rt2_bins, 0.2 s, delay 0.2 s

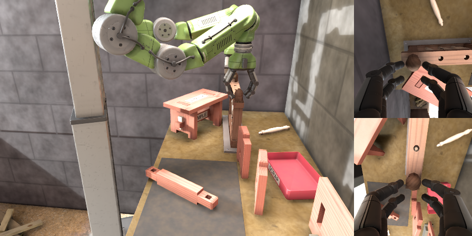R 415 -124 234, 0 0 -100, 96 -27 0, 37, tips 18 -27 147, 18 27 147, -18 27 147, -18 -27 147. L 506 152 235, -1 0 -100, -44 -90 0, 37, tips 18 27 147, 18 -26 147, -18 -27 147, -18 26 147. Base. Camera -31 -977 534, 22 90 -39, 97 -25 -2

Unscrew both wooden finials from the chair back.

0 128 128 128 128 128 129 194 128 132 128 128 123 128 128 123 128 128 133 128 128 128 127 128 128 128 193 128 123 128 128 131 128 128 133 128 128 125 128 128 128 128
